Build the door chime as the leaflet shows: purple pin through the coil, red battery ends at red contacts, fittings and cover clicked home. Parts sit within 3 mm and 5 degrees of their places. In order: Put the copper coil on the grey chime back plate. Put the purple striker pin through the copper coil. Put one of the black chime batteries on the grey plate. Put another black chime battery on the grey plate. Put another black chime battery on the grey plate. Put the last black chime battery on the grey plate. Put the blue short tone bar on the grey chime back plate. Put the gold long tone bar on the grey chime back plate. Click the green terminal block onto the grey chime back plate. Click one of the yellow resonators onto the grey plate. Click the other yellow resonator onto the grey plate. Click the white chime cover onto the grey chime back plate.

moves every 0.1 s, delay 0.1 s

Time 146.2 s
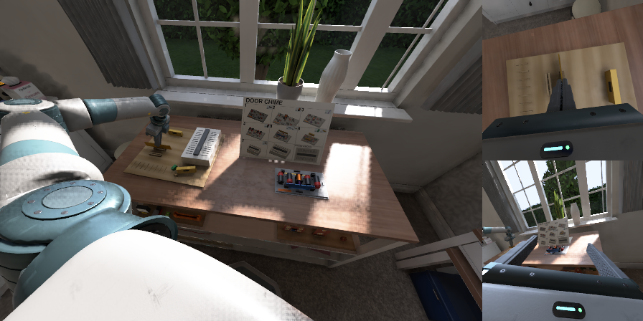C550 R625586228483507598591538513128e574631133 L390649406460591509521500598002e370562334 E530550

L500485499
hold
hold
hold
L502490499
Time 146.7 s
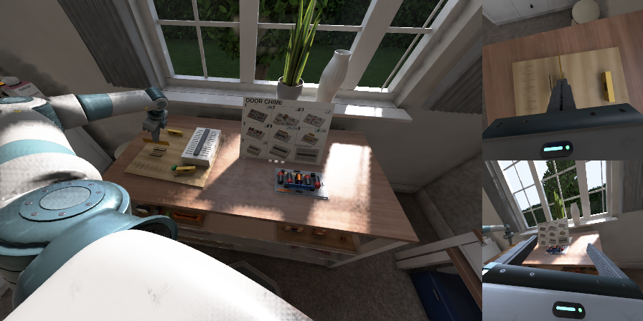C550 R625586228483507598591538513128e574631133 L389645406460591509521500598002e369561333 E530550

L505482498499502500500
L517473495496507498500
L531469491493514497500e502492504
L548472487490522496500
L560479485488528495500
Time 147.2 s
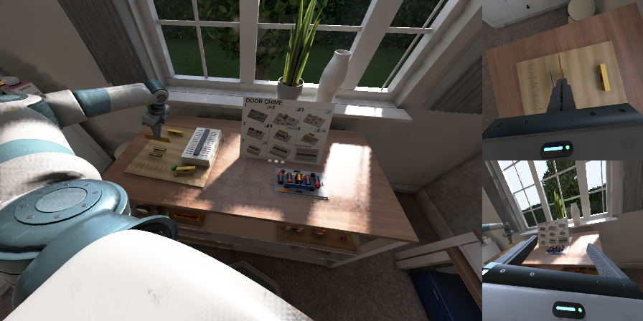C550 R625586228483507598592538513128e574631133 L398636404463593508534505594002e370559334 E530550

L568485483487531494500
L571487483487532493500
L571487482488533492500
L571488482489534492500
L571489482490534492500
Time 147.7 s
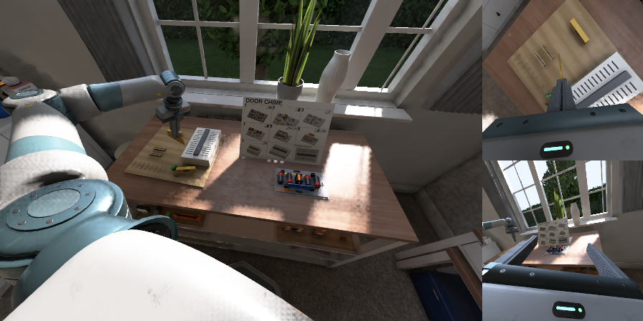C550 R625586228483507598591538513128e574631133 L427631397476597506574515566002e377561341 E530550

L572490482491535492500e526502523
L572492482492535491500
L572494482493535491500
L572497482494535491500
L572499482495535491500
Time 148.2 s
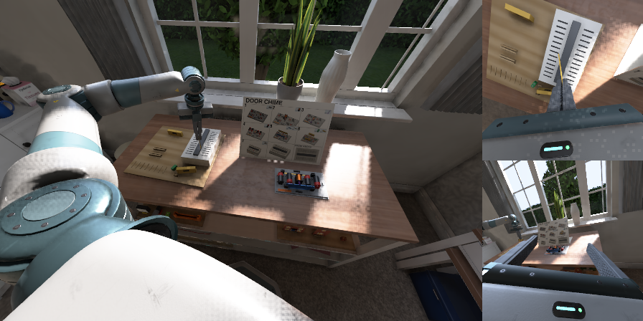C550 R625586228483507598591538513128e574631133 L458628390490599503598510519002e388563351 E530550

L573502482496535491500
L572503482498535490500e537509521
L572505482499535490500e538509520
L571505482499535490500e537510518
L571507482500535490500e539512517
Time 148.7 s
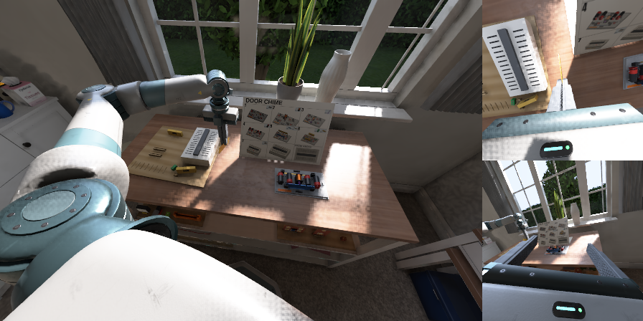C550 R625586227483507598591538513128e573631133 L491630382505600500593495463002e404567360 E530550

L571508482501535490500e541513516
L571510482503535490500e542515514
L571510482504535489500e545514513
L571510482504535489500
L570511483505534489500
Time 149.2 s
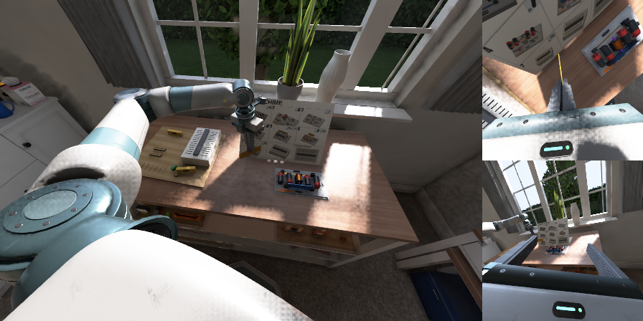C550 R625586227483507598591538513128e573631133 L521635375519598498561486422002e422572366 E530550

L570512483506534489500
L570513483507533489500
L570514483508533489500
L569514483509532488500
L565514484510530489500
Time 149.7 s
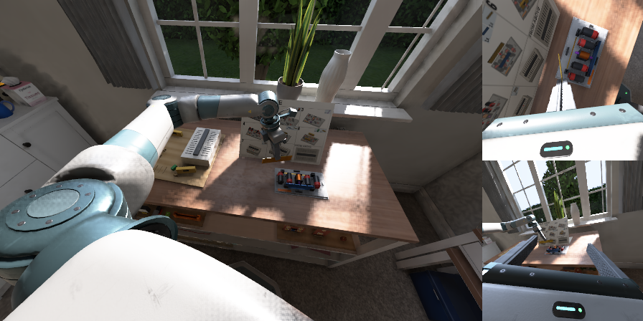C550 R625586227483507598591538513128e573631132 L551641367532594495515490402002e442580368 E530550

L559512485510527489500
L548510488508522491500
L536508491506517493500
L521504495504510496500
hold
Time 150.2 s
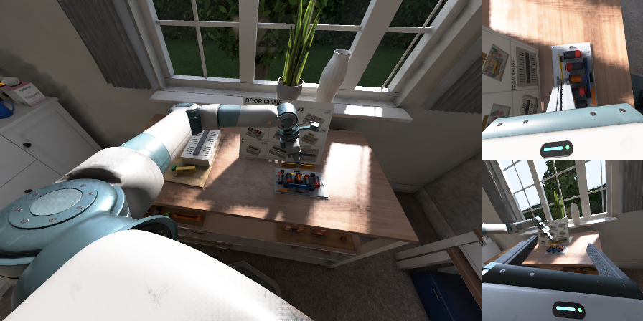C550 R624586227483507598591538513128e573631132 L567645363540591494487499401002e455585367 E530550

hold
hold
L499499500500500499500
hold
L499502500
L499507500
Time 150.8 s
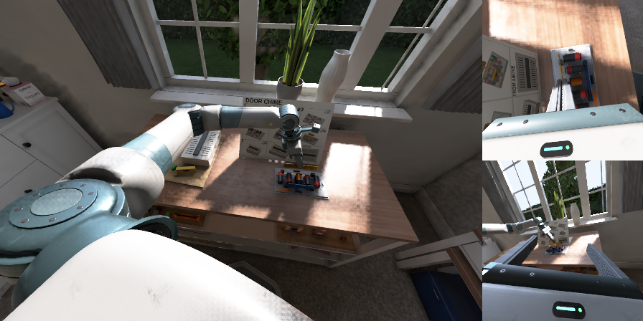C550 R625586227483507598591538513128e573631132 L568645363541591494486500401002e456585366 E530550

L499512499
L499515499
L499513499e501503499
L499509500e501502499
L499505500
